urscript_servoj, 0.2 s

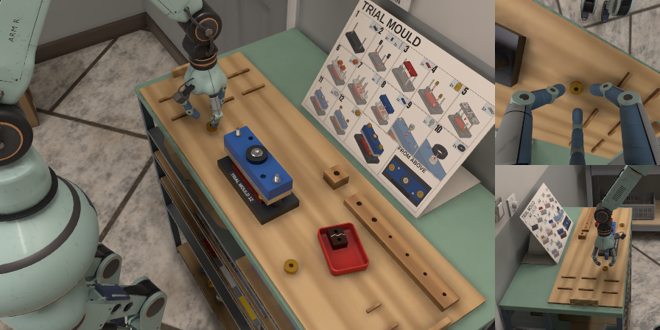R joints 19 19 119 5 34 -88, 377 -139 61, 0 0 -100, 43 90 0, 44, tips 0 -30 146, 26 15 146, -26 15 147. Torso joints 267. Base. Camera -225 -749 848, 51 42 -75, 62 -79 -2
servoj([0.3376, 0.3312, 2.0793, 0.0811, 0.5920, -1.5308])
rq_move(175)
set_thumb([0.000, -0.030, 0.146])
set_index([0.026, 0.015, 0.146])
set_middle([-0.026, 0.015, 0.147])
set_torso([0.267])
set_base([0.000, 0.000, 0.0000])

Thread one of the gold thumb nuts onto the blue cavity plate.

servoj([0.3396, 0.3642, 2.0743, 0.0852, 0.5645, -1.5369])
set_thumb([0.000, -0.030, 0.147])
set_index([0.026, 0.016, 0.147])
